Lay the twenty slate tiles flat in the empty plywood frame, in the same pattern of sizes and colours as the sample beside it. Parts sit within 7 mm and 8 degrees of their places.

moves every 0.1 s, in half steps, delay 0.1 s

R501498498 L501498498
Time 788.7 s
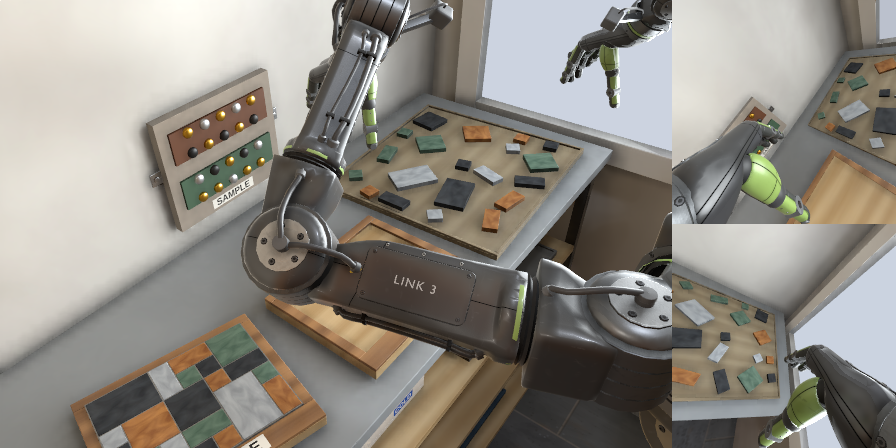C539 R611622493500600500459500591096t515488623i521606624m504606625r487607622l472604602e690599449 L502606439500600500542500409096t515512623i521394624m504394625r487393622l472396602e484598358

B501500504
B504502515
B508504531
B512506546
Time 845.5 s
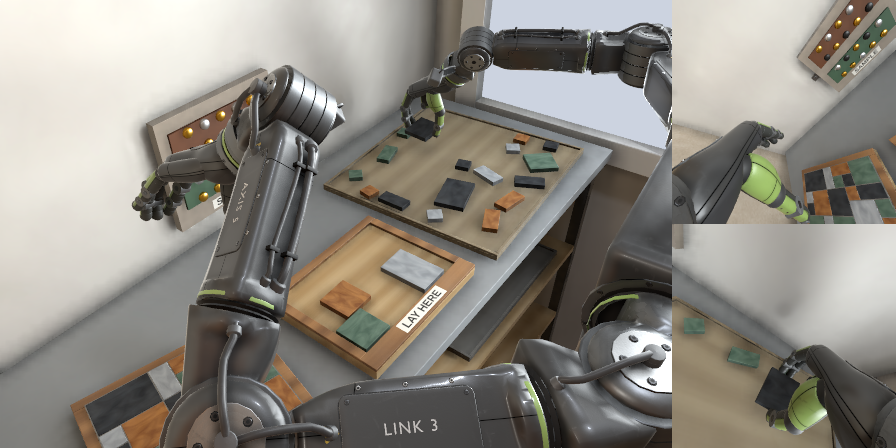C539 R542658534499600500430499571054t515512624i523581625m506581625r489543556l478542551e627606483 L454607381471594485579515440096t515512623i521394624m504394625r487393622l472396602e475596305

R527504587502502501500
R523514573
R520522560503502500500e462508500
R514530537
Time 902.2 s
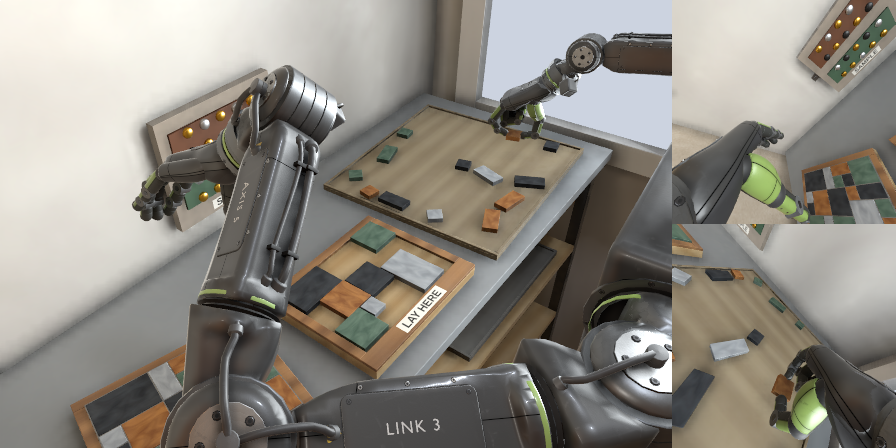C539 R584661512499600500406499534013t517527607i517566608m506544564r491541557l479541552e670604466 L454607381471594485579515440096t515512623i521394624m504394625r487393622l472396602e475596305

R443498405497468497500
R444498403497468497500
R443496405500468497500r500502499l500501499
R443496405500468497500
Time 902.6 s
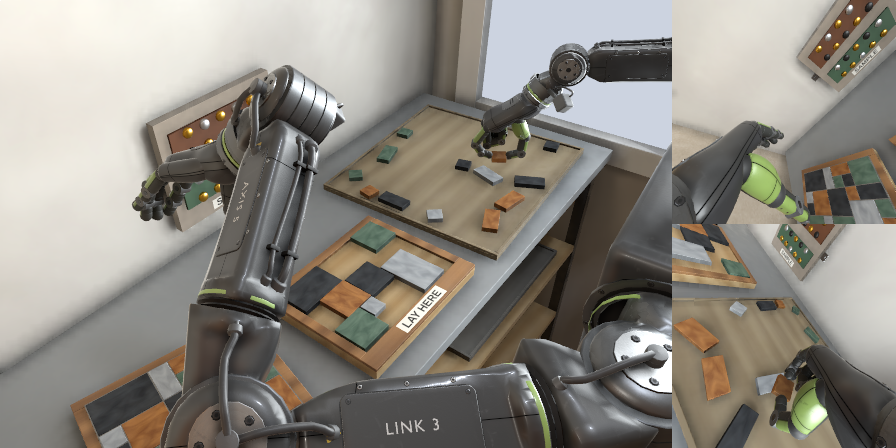C539 R571661493501600500401501511014t517527607i517566608m506545563r490542556l478542551e665604470 L454607381471594485579515440096t515512623i521394624m504394625r487393622l472396602e475596305

R444498403498466496500
R445498406500468497500e448494530 Le502500501
R445498406500468497500e441492532
R445496406501468496500e432494533
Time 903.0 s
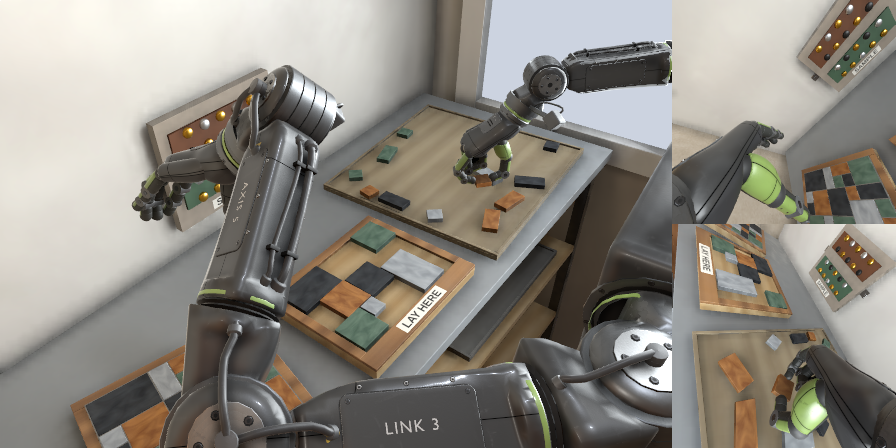C539 R559661473504600500401504486014t517527607i517566608m506545563r490543556l478542551e654603476 L454607381471594485579515440096t515512623i521394624m504394625r487393622l472396602e475596305

R446500402501468496500e424498531
R444496403500468497500e413496527
R443496405500468497500e406494521
R445498406501468498500e401494517
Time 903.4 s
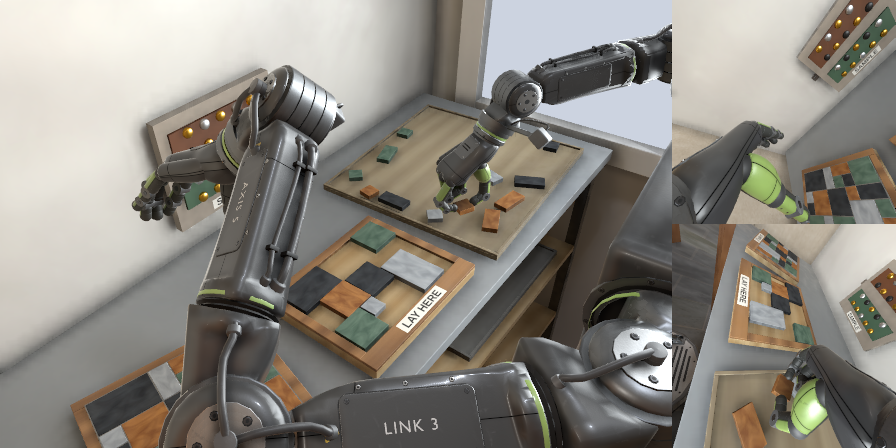C539 R546661453507600502407507463014t517527607i517566608m506545563r490543556l478542551e636603482 L454607381471594485579515440096t515512623i521394624m504394625r487393622l472396602e475596305

R446498405503468497500e393496511
R446498405503470497500e385496502
R446498405501468498500e383496492
R446498407501468498500e385498484
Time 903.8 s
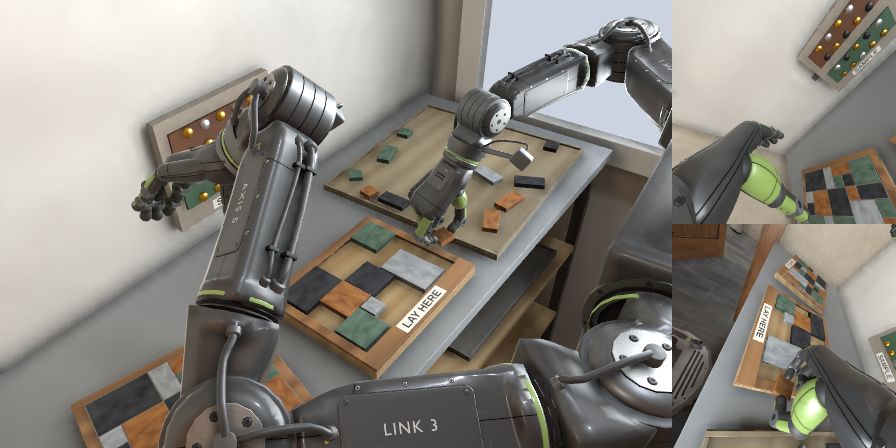C539 R534661433509599506419510442014t517527607i517566608m506545563r490543556l478542551e612601483 L454607381471594485579515440096t515512623i521394624m504394625r487393622l472396602e475596305

R449500410501470498500e388502476
R456502421501474498500e406502473
R463504434501478498500e422502473
R475512451501484498500
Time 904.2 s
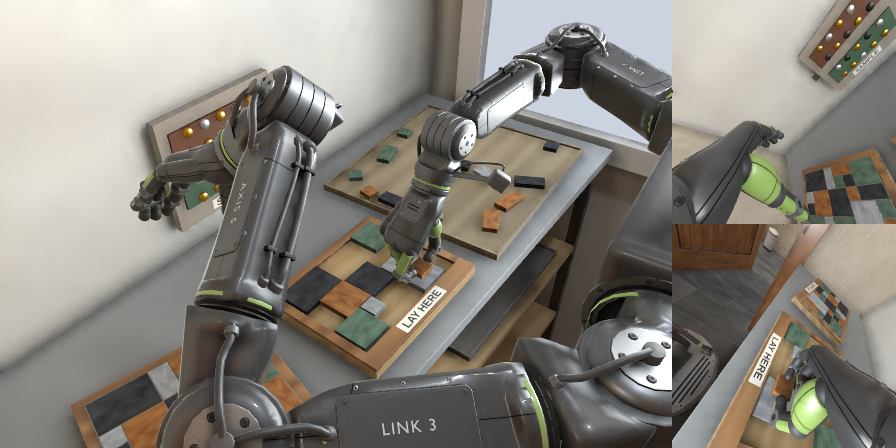C539 R523663416510599509433513427014t517527607i517566608m506545563r490543556l478542551e590602478 L454607381471594485579514440096t515512623i521394624m504394625r487393622l472396602e475597305

R482510468500492500500
R493510487499496502500
R500502497
hold
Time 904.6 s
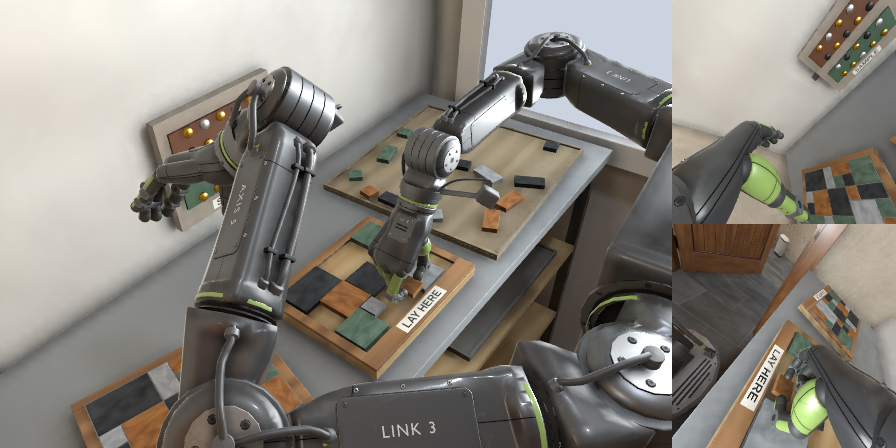C539 R520665412509599509436513424014t517527607i517566608m506545563r490543556l478542551e585603476 L454607381471594485579515440096t515512623i521394624m504394625r487393622l472396602e475596305

hold
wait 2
R503498503
hold
hold
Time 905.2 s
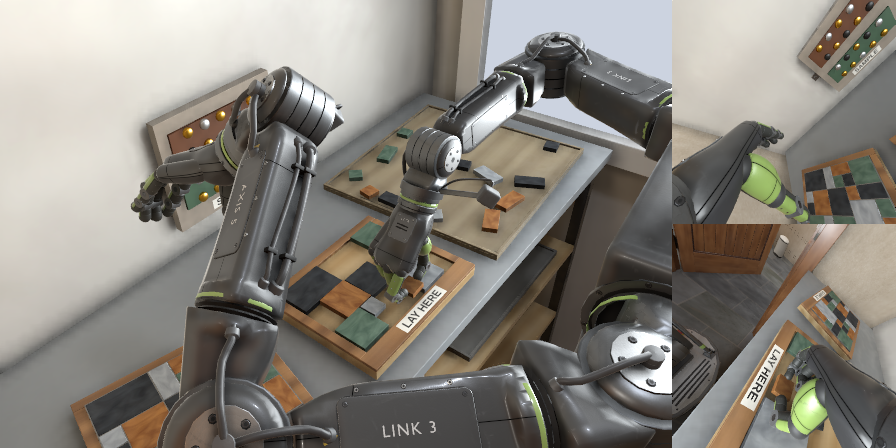C539 R521664412509599509436513424014t517527607i517566608m506545563r490543556l478542551e586603476 L454607381471594485579515440096t515512623i521394624m504394625r487393622l472396602e475596305

hold
R503502503
R503504503
R503508503
R503512500t499508497
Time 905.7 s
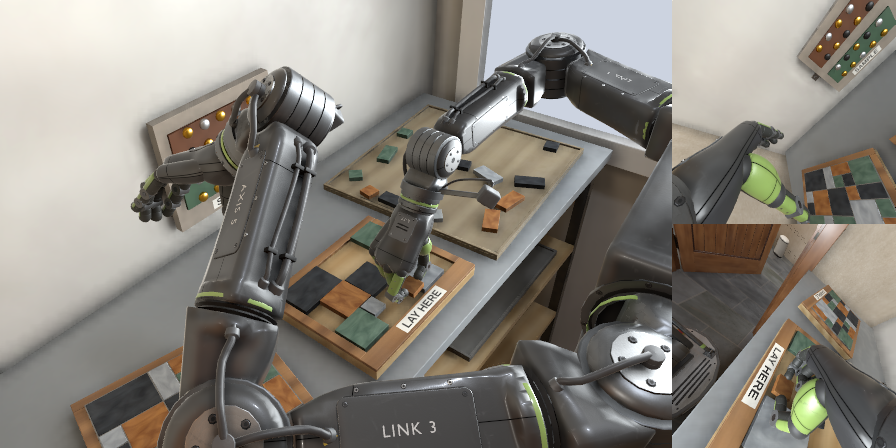C539 R521665412509599509436513424014t517527607i517566608m506545563r490543556l478542551e586604476 L454607381471594485579515440096t515512623i521394624m504394625r487393622l472396602e475596305

R506512499
R507508498
hold
hold
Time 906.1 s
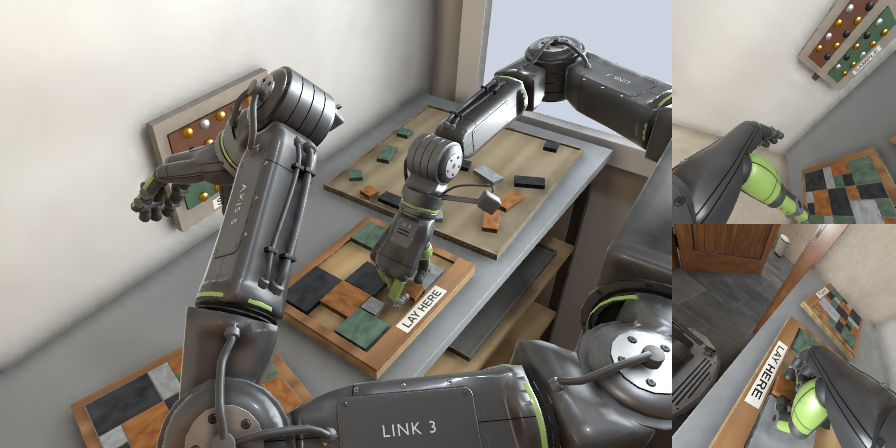C539 R521668412509599509436513424014t516527607i517566608m506545563r490543556l478542551e586605476 L454607381471594485579515440096t515512623i521394624m504394625r487393622l472396602e475596305

hold
Rt501504499i501495499
R503496500t501500500i500499500
Rt500498500i500502500
R502494501t499495501i499505499
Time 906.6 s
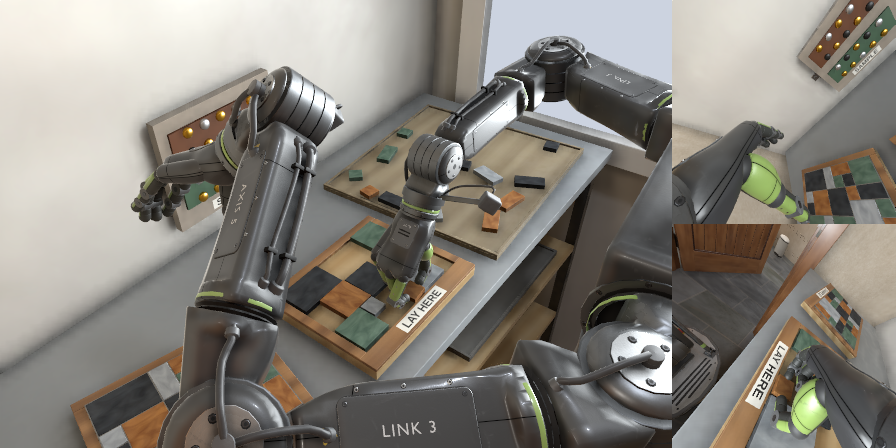C539 R521668412509599509436513424015t517526607i517567608m506545563r490543556l478542551e586605476 L454607381471594485579515440096t515512623i521394624m504394625r487393622l472396602e475596305

R502486501502502501500t499495500
R502476504i499504500m500500501r500499501l500500501
R501474524499510502500t500499499i500502500m500499505r500498504l500498503
R501476550497518500500m500500506r500499503l501498505
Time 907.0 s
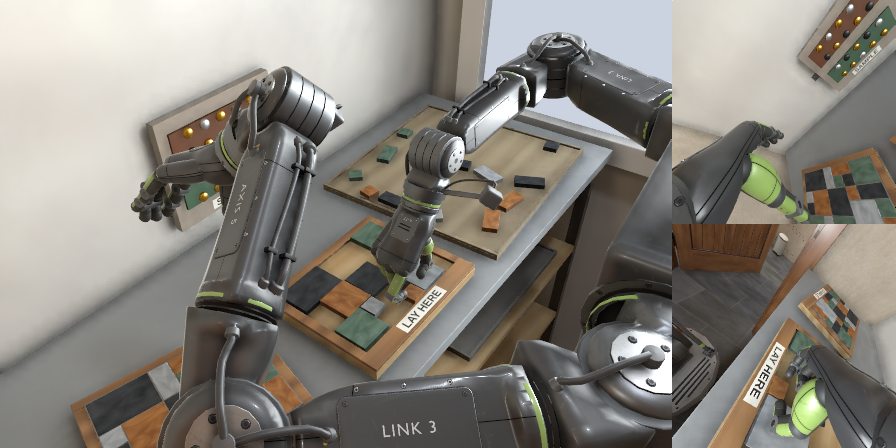C539 R521664414509599509433512427022t516521607i517572608m506545564r490542557l478542552e588603477 L454607381471594485579515440096t515512623i521394624m504394625r487393622l472396602e475596305

R501482575497526503500t501500500m500500506r500498506l501498506e550492520
R500490592497530503500m500500506r500500504e560492521
R500496605497534503500m500499505r500500504l500500503
R500500611497536503500m500499504r500500502l500500502
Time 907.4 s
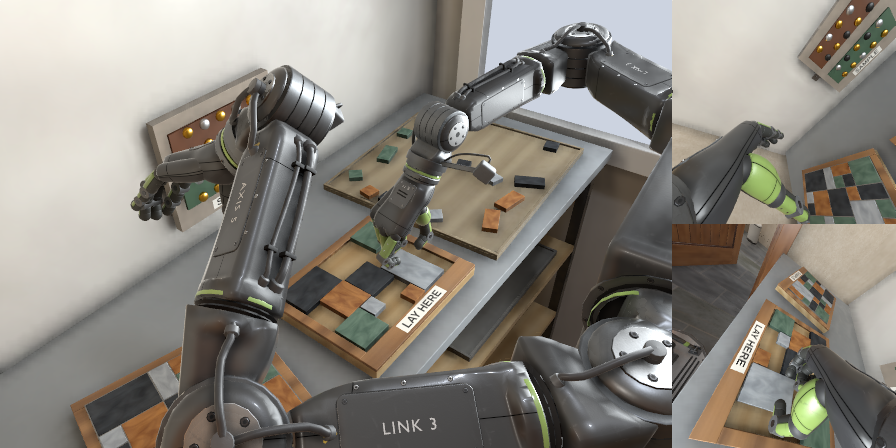C539 R521662433509600505419510443022t517521607i517572607m506544572r490541563l478540558e601602481 L454607381471594485579515440096t515512623i521394624m504394625r487393622l472396602e475596305

R499496612498536506500r500500502
R497498611498536506500r500500502
R497498611499536504500r500500502
R499498612499536504500r500499501l501499501
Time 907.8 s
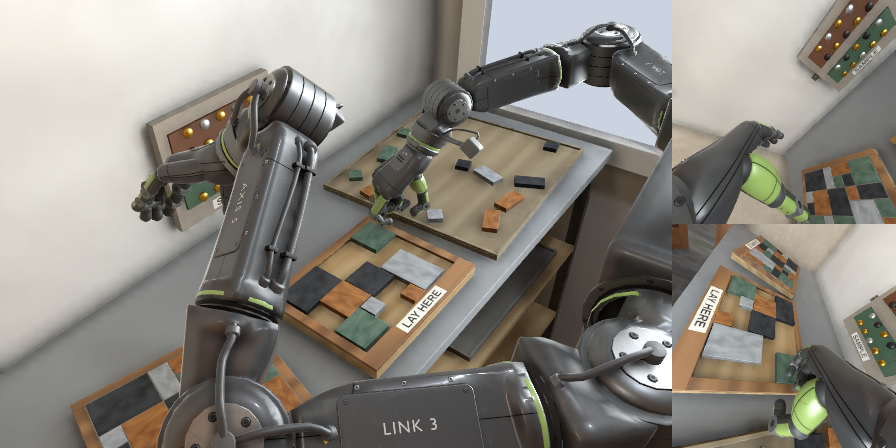C539 R521662457506600501406506467021t517521607i517572607m506543574r490541565l478540559e612604483 L454607381471594485579515440096t515512623i521394624m504394625r487393622l472396602e475596305

R499498612501536506500r500499501e530498504
R499498610501538506500e522496502
R499496610501538506500e514500501
R499496610502536504500e507500501
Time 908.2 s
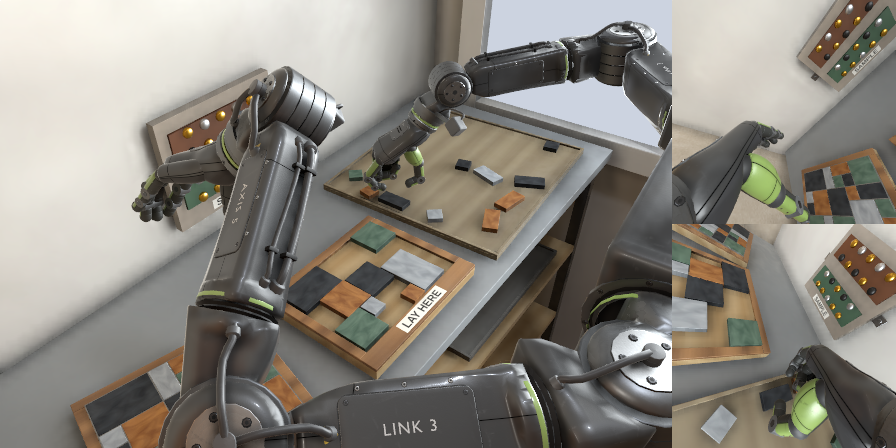C539 R521661482502600499400502494021t517521607i517572607m506543574r490540566l479539560e618604484 L454607381471594485579515440096t515512623i521394624m504394625r487393622l472396602e475596305

R499498610502536504500
R497498608501536506500
R498500604503534505500
R499502597503532505500
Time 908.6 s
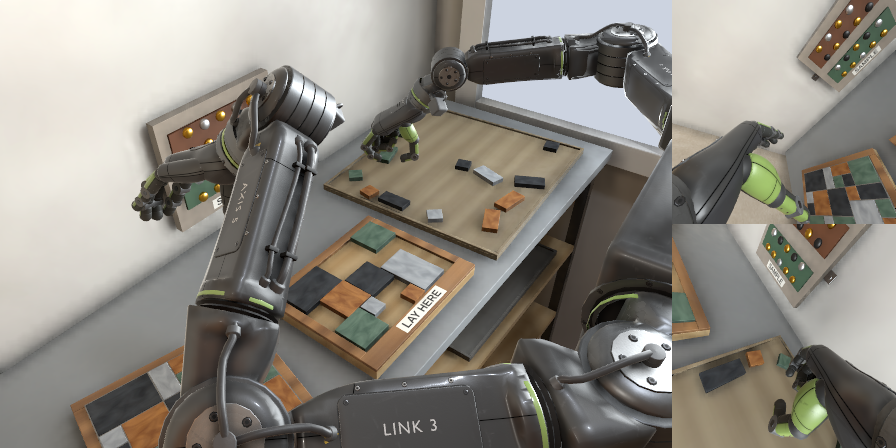C539 R520662506499600499402499520021t517521607i517572607m506543574r490540566l479539560e617605484 L454607381471594485579515440096t515512623i521394624m504394625r487393622l472396602e475596305

R497510583502530504500
R498520566503526503500
R500530544503518503500
R501534524503512503500e486508499
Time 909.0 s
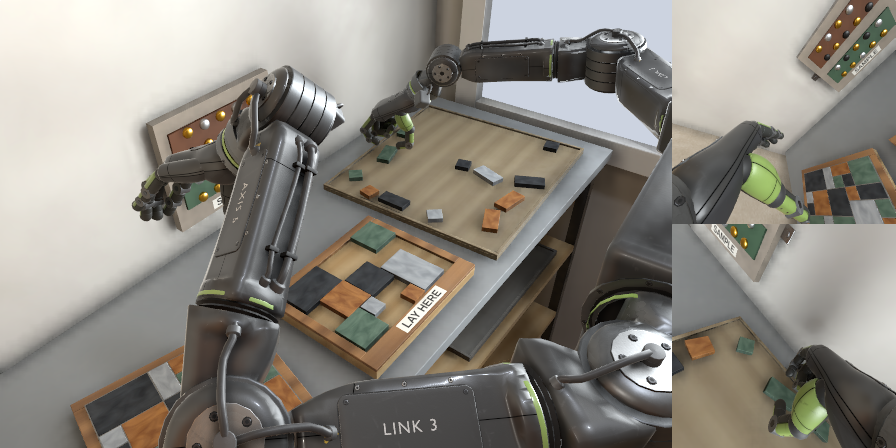C539 R520666521496600501408496538021t517521607i517572607m506543574r490540566l479539560e613607483 L454607381471594485579515440096t515512623i521394624m504394625r487393622l472396602e475596305

R500532510
R500522503502502501500
R503512497
hold
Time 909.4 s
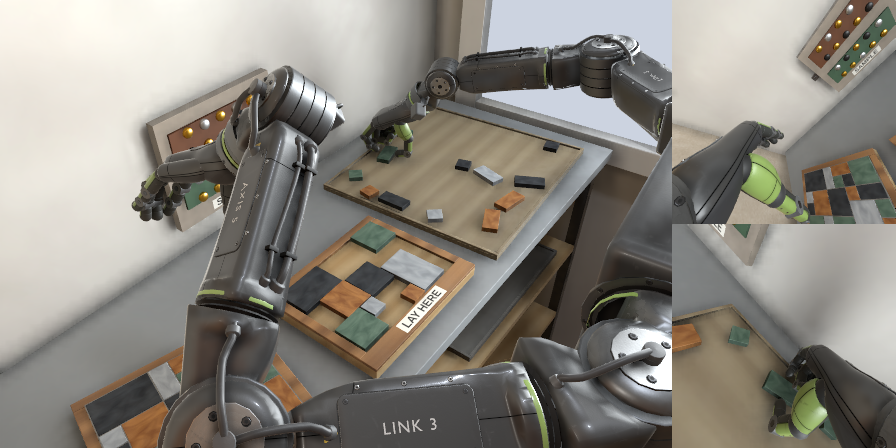C539 R520672522496600501409495541021t517521607i517572607m506543574r490540566l479539560e612609483 L454607381471594485579515440096t515512623i521394624m504394625r487393622l472396602e475596305

R500498497
R500498497
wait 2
R501496496
hold
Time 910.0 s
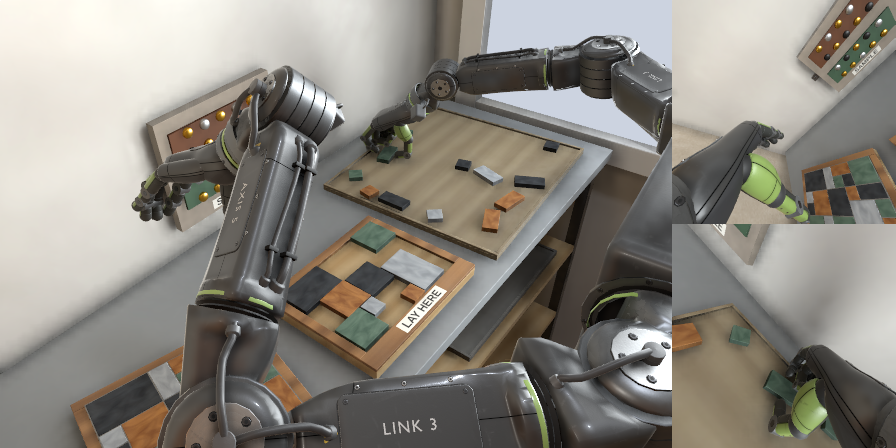C539 R520672522495600501409495541021t517521607i517572607m506543574r490540566l479539560e612609483 L454607381471594485579515440096t515512623i521394624m504394625r487393622l472396602e475596305

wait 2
Rt500505499i500495500
R500498500
hold
Ri501495500
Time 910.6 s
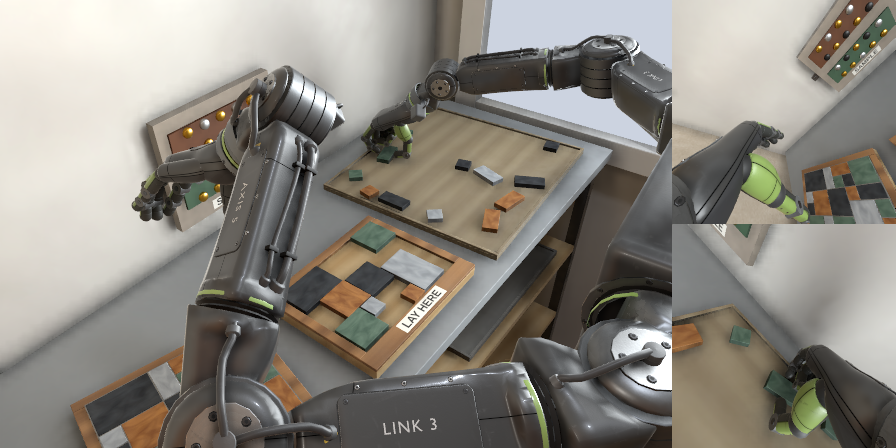C539 R520672522496600501409495541016t517525606i517568607m506543574r490540566l479539560e612609483 L454607381471594485579515440096t515512623i521394624m504394625r487393622l472396602e475596305

hold
Rt500498500i500499500
Rt500501499i500498498m500500499r500500499l500501499
R501496498t501505498i501495497m500500497r500500497l501500497
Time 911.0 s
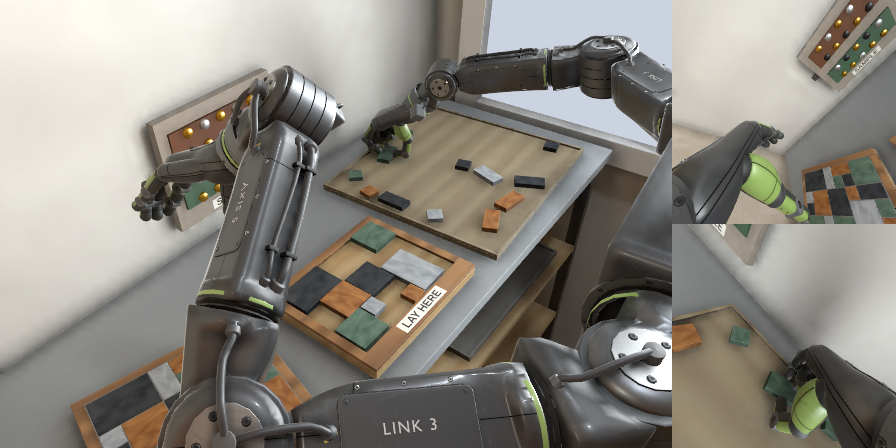C539 R520672522495600501409495541015t517525606i518566608m506543574r490540566l479539560e612609483 L454607381471594485579515440096t515512623i521394624m504394625r487393622l472396602e475596305

R501486498t501507498
R501474496500502500500t501507498i501493498m500500497r500500497l501500497
R501460486t500507498i501492498m500500497r500500497l501500497
R501452467500504500500m500500497
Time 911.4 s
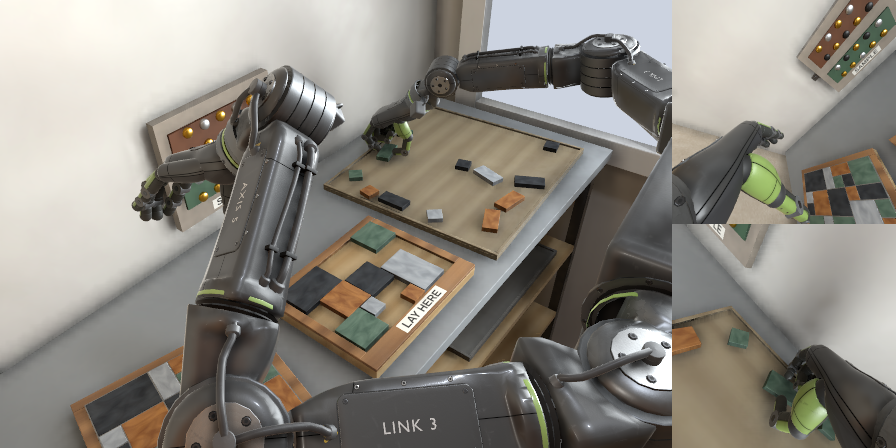C539 R520669522496600501409495542013t517526606i518566607m506543571r490540563l479539556e613607483 L454607381471594485579515440096t515512623i521394624m504394625r487393622l472396602e475596305

R499458440500506500500t500507497m500500497r500500497l500500498
R498472416498508499500m500500497r500500497l500500498
R497484399498508499500
R496494391500508500500m500500497r500501497l500501498e503486500
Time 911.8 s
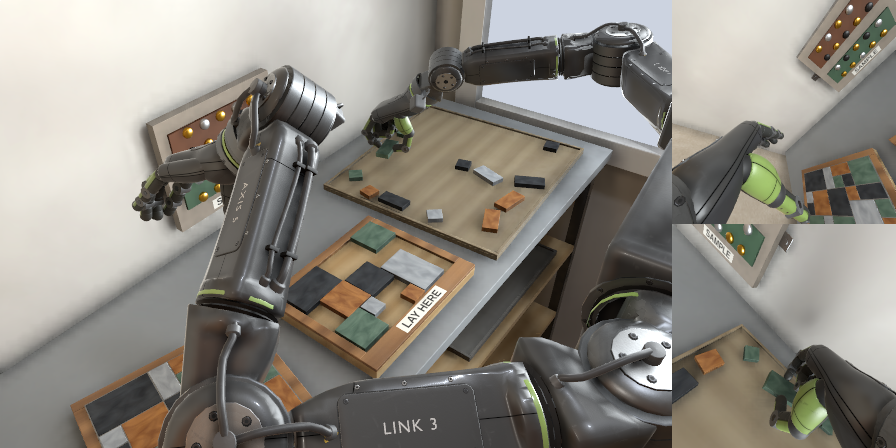C539 R519661508496600501411496546013t517527607i517566608m506544567r490540559l479539554e617603484 L454607381471594485579515440096t515512623i521394624m504394625r487393622l472396602e475596305

R495498388500508500500
R497498387498508499500
R495498385497510500500m500501498r499501499l500501499
R495498388497510500500
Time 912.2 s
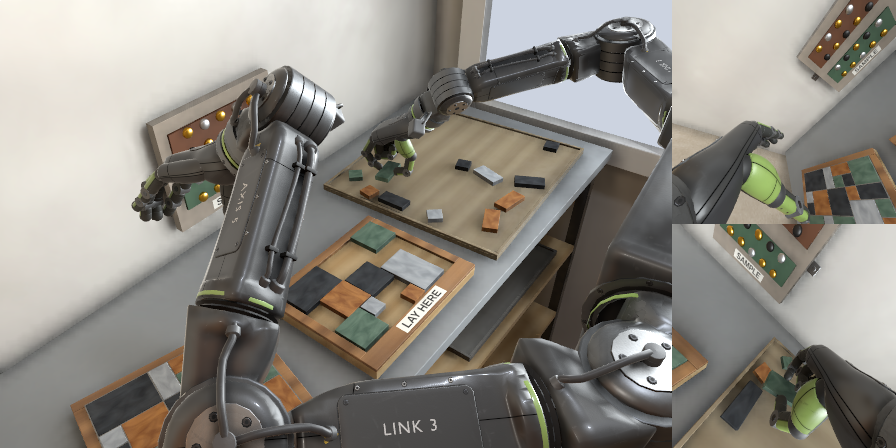C539 R518661484496600502414496551013t517527607i517566608m506544565r491541557l479540552e614602484 L454607381471594485579515440096t515512623i521394624m504394625r487393622l472396602e475596305

R497498389498508499500e455498495
R497498389498508499500m500501499r500502499l500501499e445496491
R495498388500508500500e432498486
R497498387500508500500e421504480
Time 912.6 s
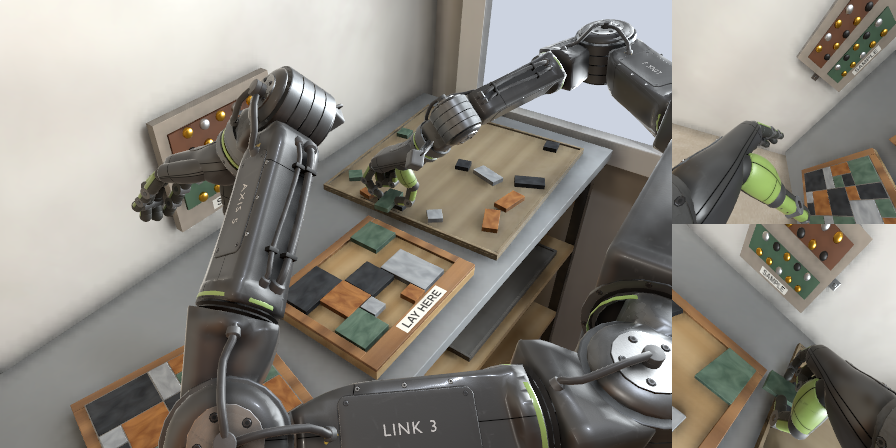C539 R516661460496600501418496557014t517527607i517566608m506545563r490542556l478541551e603602482 L454607381471594485579515440096t515512623i521394624m504394625r487393622l472396602e475597305

R497498387498510499500e418506474
R497500389498510499500e411504467
R497500389500508500500e409504460
R496496394500508500500e410506453
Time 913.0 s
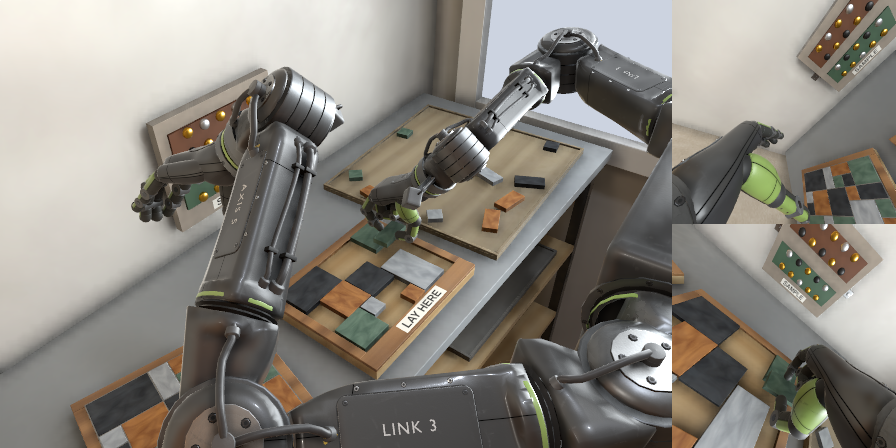C539 R515662436496600501422496562014t517527607i517566608m506545562r490543556l478542551e584603475 L454607381471594485579515440096t515512623i521394624m504394625r487393622l472396602e475596305

R499502406498508499500e421510451
R499508422498506499500e432510450
R500514443e452514461
R501516464500502500500
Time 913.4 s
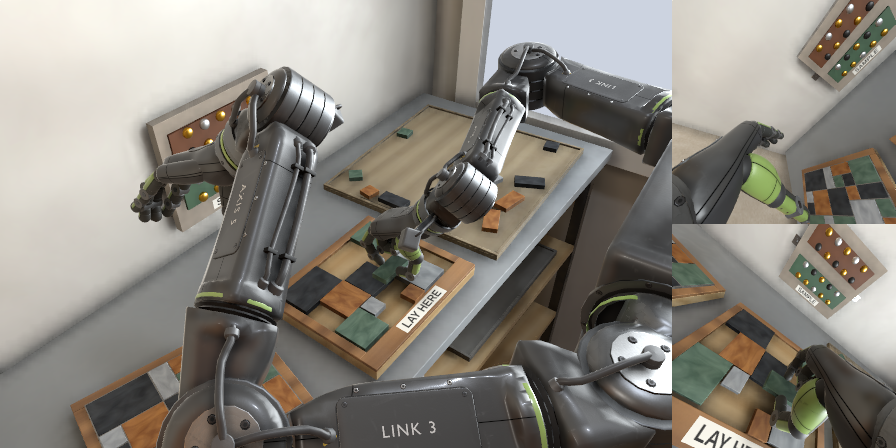C539 R513663417497600501425497566014t517527607i517566608m506545562r490543556l478542551e569605465 L454607381471594485579515440096t515512623i521394624m504394625r487393622l472396602e475596305

R503510484
hold
hold
hold
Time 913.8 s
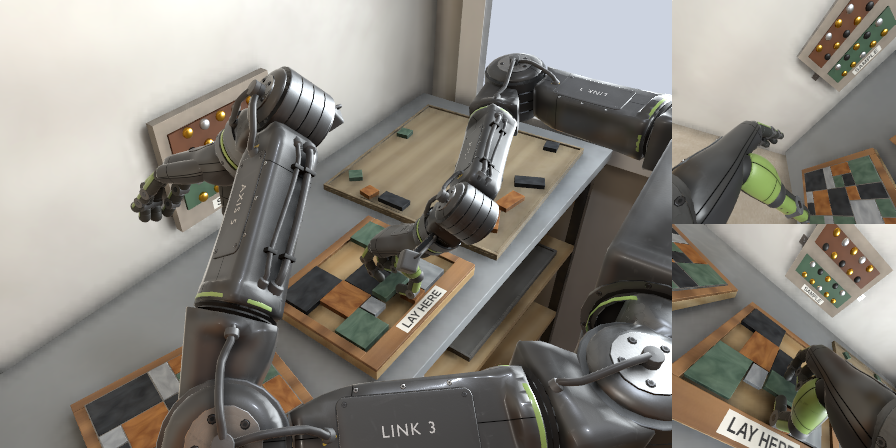C539 R513665414497600501426497567014t517527607i517566608m506545562r490543556l478542551e567606464 L454607381471594485579515440096t515512623i521394624m504394625r487393622l472396602e475596305

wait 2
R503498503
hold
R503498503
hold
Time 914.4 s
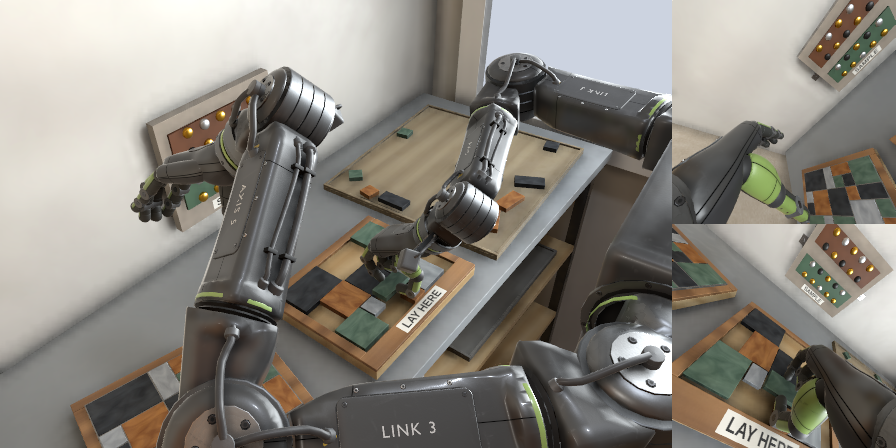C539 R513665414497600501426497567014t517527607i517566608m506545562r490543556l478542551e568606464 L454607381471594485579515440096t515512623i521394624m504394625r487393622l472396602e475596305

hold
R504502501499500502500
R504506501
R503508503
R502508501
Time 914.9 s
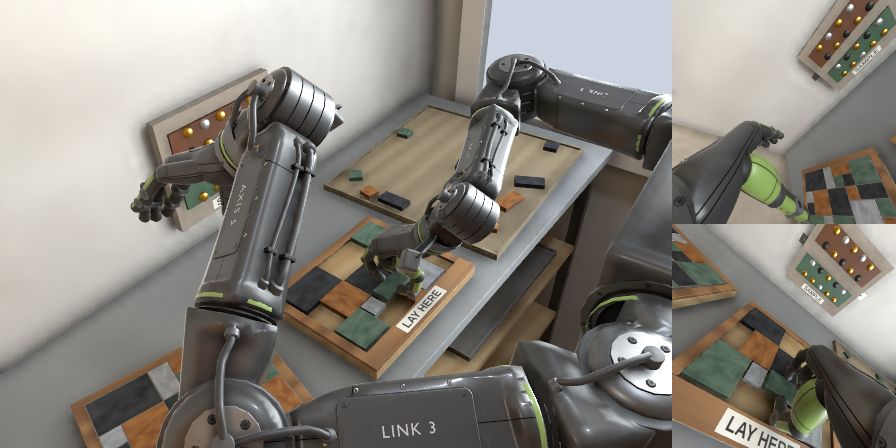C539 R513666414496600500426497567014t517527607i517566608m506545562r490543556l478542551e568607464 L454607381471594485579515440096t515512623i521394624m504394625r487393622l472396602e475596305

R502504501
hold
hold
Rt500505498i501493497
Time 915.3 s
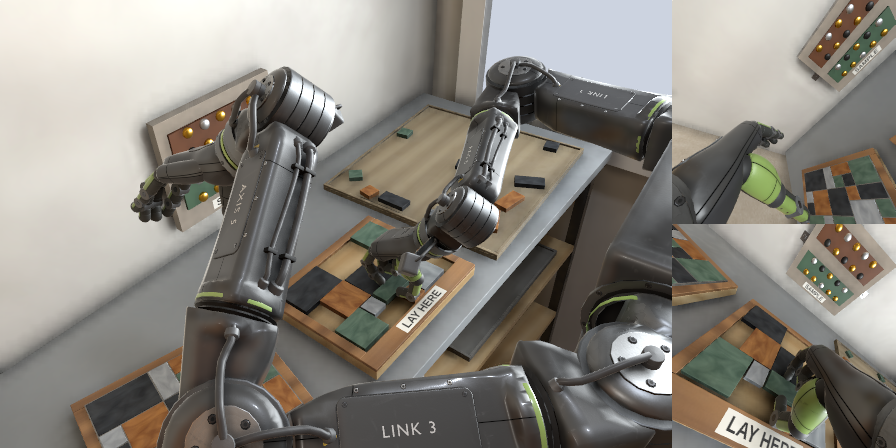C539 R513667414496600500426497567014t517527607i517566608m506545562r490543556l478542551e568608464 L454607381471594485579515440096t515512623i521394624m504394625r487393622l472396602e475596305

R502496501t500502499i500498499
Rt500499500i500501500
R503494500t500496500i500503500
R503486500t500494501i500505500
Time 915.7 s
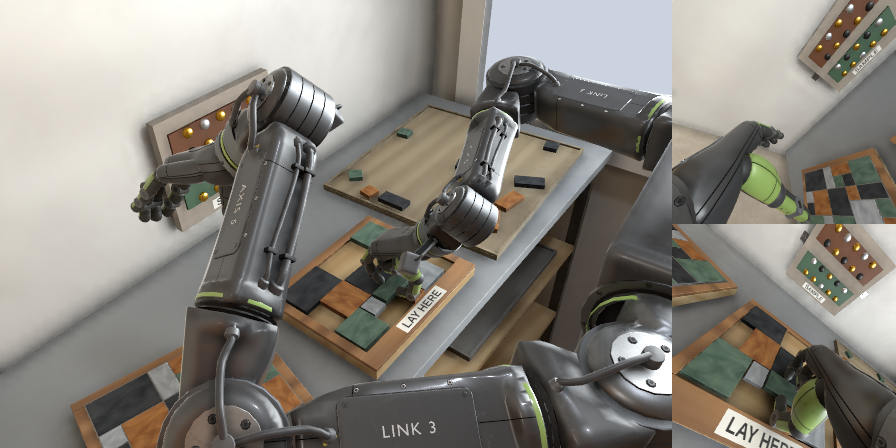C539 R513667414496600500426497567015t517526607i517567608m506545562r490543556l478542551e568608464 L454607381471594485579515440096t515512623i521394624m504394625r487393622l472396602e475596305

R505478504500502500500t499496500i499506500m500499505r500498504l500498504
R512476520500508500500m500498507r500499504l500499503
R523478539500516500500m500499508r500498507l501498506
R532484562502526501500i500500499m500499507l501499503e539490534
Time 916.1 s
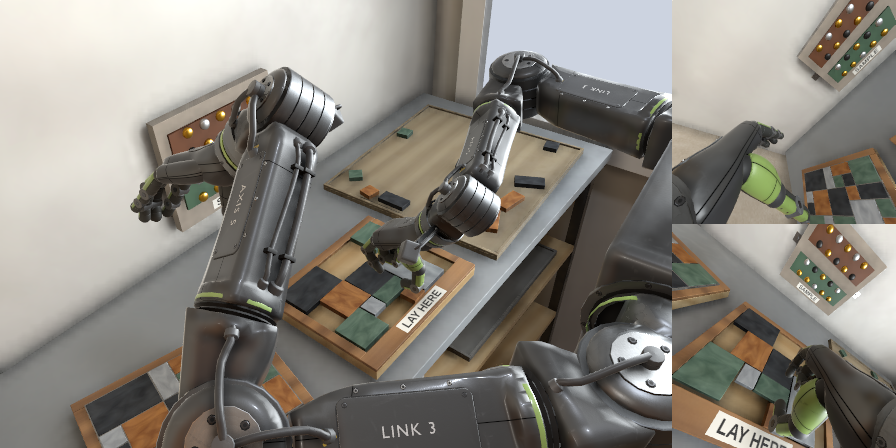C539 R515662418496600501430497571021t516522607i516572608m506543569r490541560l478540554e571606467 L454607381471594485579515440096t515512623i521394624m504394625r487393622l472396602e475596305

R539492578500530500500m500500505r500500504l500500502e549494535
R545496591500534500500r500500502l500500502e559496538
R547496595500536500500r500500502l501499502e565498537
R547500597500538500500l501499503e568500534
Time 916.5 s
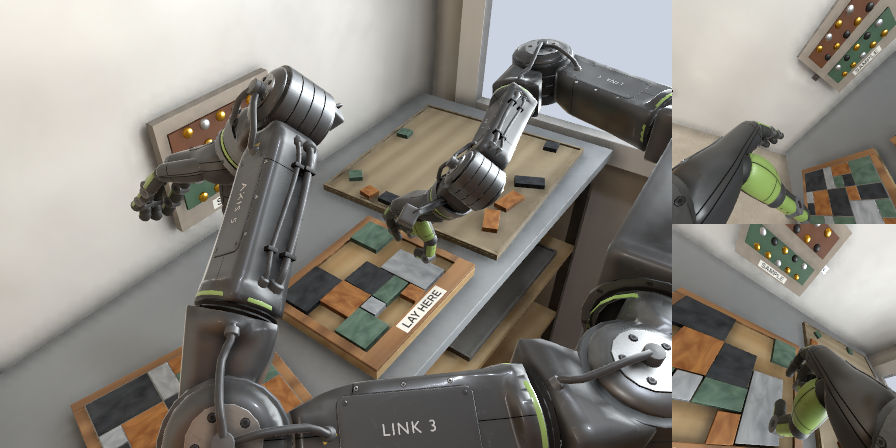C539 R525661437496600502450497586021t516522607i517572607m506543574r490541564l478539558e584604475 L454607381471594485579515440096t515512623i521394624m504394625r487393622l472396602e475596305

R548498596500538500500r500500502e570500531
R550498597501536498500e573500528
R548498596501536498500e569500523
R547498597501538498500e566494520
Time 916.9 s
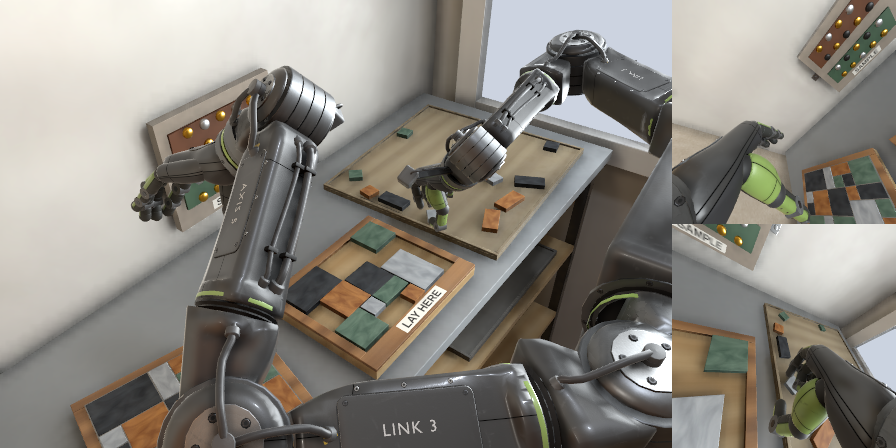C539 R535662458497600503475497597021t516522607i517572607m506543574r490541566l479539559e600604481 L454607381471594485579515440096t515512623i521394624m504394625r487393622l472396602e475596305

R547498597503538500500r500499500
R546498596503536500500
R547498597500536500500
R548498596500536500500
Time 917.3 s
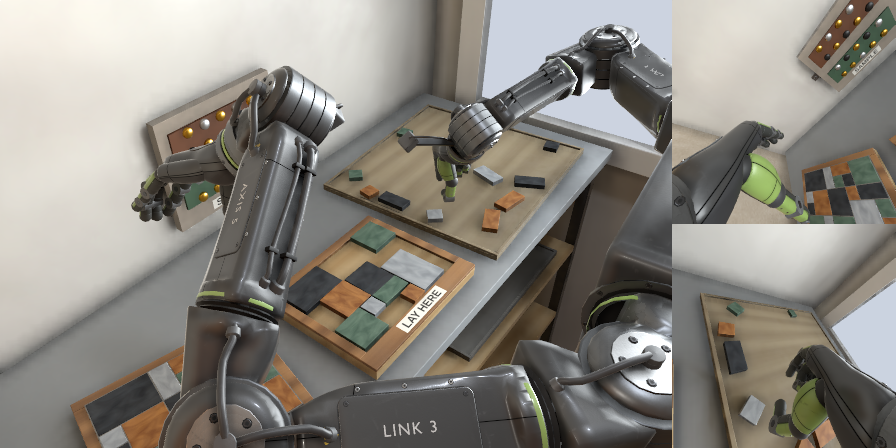C539 R545661479499600504503497600021t516522607i517572607m506543574r490540566l479539560e614604483 L454607381471594485579515440096t515512623i521394624m504394625r487393622l472396602e475596305

R547498595501536498500e546494504
R543500589501536498500e533494501
R538504583502532501500e526498500
R534514569500528500500
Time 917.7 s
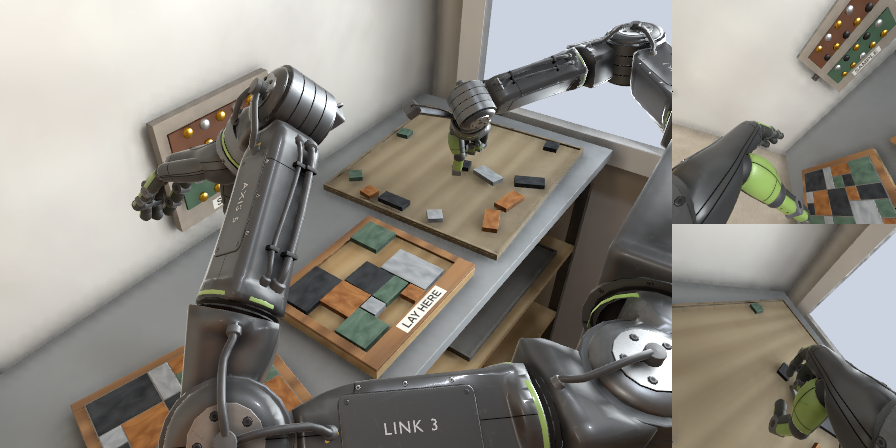C539 R555662498500600503528497596021t516522607i517572607m506543574r490540566l479539560e622604484 L454607381471594485579515440096t515512623i521394624m504394625r487393622l472396602e475596305

R529522557501524498500
R519532536503518500500
R512536520503512500500
R505530507500506500500
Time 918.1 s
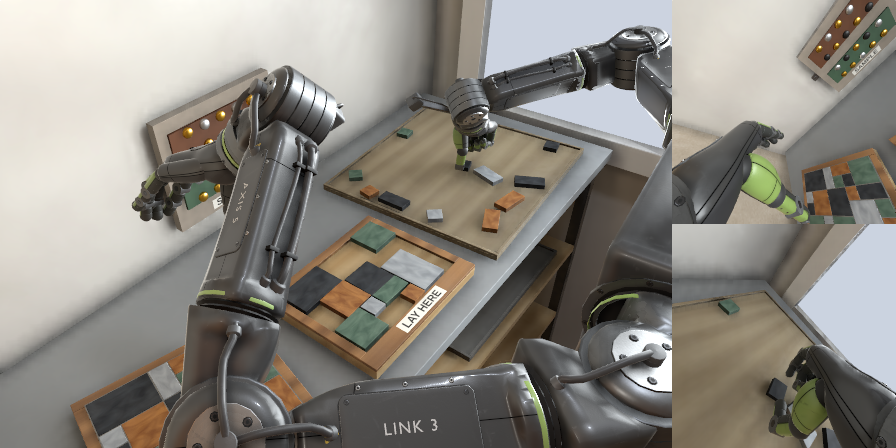C539 R560669508501600504542496591021t516522607i517572607m506543574r490540566l479539560e623606484 L454607381471594485579515440096t515512623i521394624m504394625r487393622l472396602e475596305

R501522498
R500510497
hold
hold
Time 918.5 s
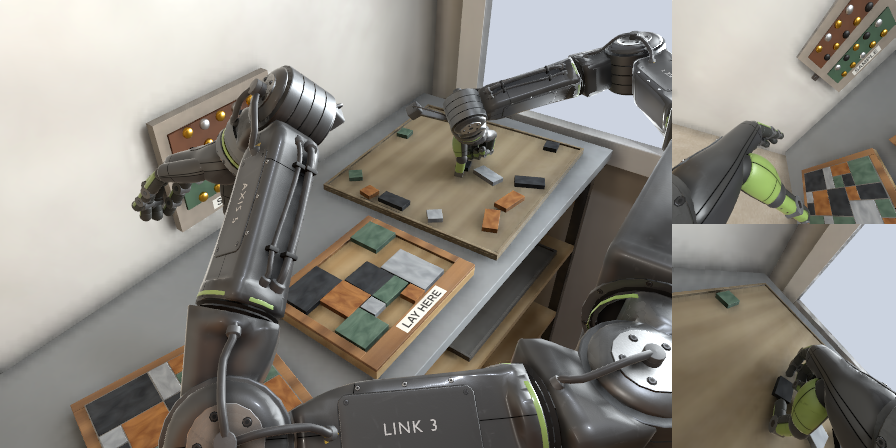C539 R560672508501600503542496591021t516522607i517572607m506543574r490540566l479539560e623608484 L454607381471594485579515440096t515512623i521394624m504394625r487393622l472396602e475596305

hold
hold
hold
R500496497
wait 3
R503498497t501505500i500495501
R504498498503500500500
Ri501495500
Ri501494500
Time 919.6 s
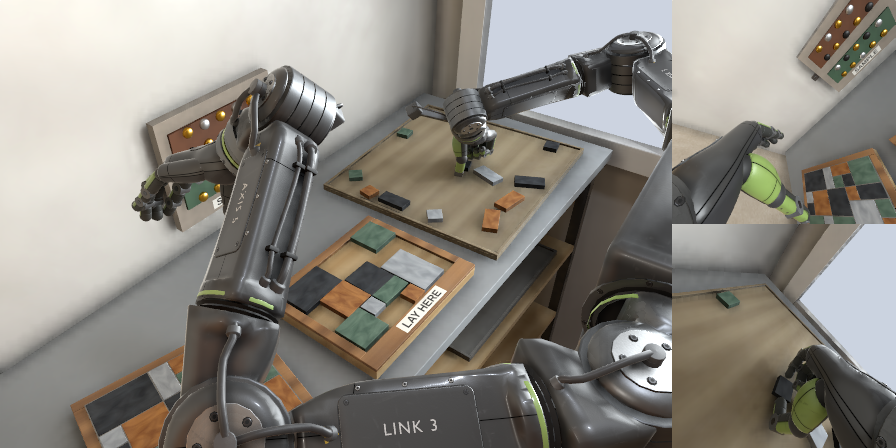C539 R560672507501600505542495591015t517525607i517568608m506543574r490540566l479539560e623608484 L454607381471594485579515440096t515512623i521394624m504394625r487393622l472396602e475596305

R501498498t500497499i500499499
Rt500500498i501497498m500500499r500500499l500500499
Rt500505498i501495497m500500497r500500497l500500497
R501496498t500508498i501494497l501500497
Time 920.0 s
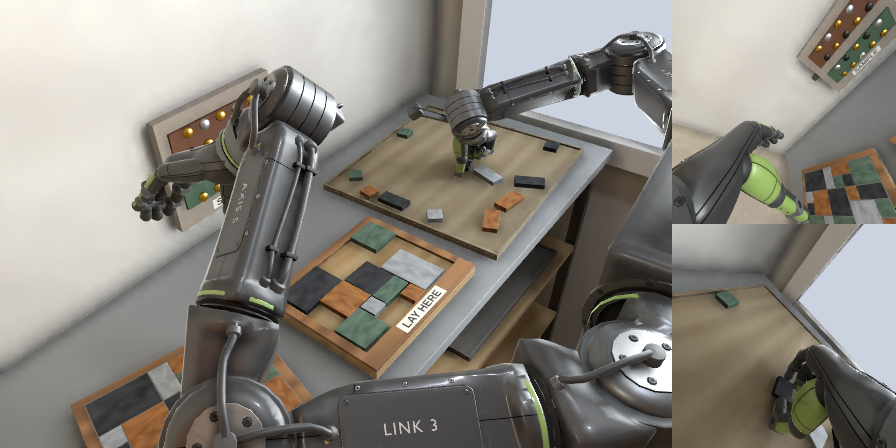C539 R560672507501600505542495590014t517525606i518565607m506544573r490540565l479539558e623608484 L454607381471594485579515440096t515512623i521394624m504394625r487393622l472396602e475596305

R501486498m500500497r500500497
R500474497t501508498i501492498m500500497r500500497l501501497
R494462488499494502500m500500497r500500497
R487456474497486500500t501507497m500500497r500500497
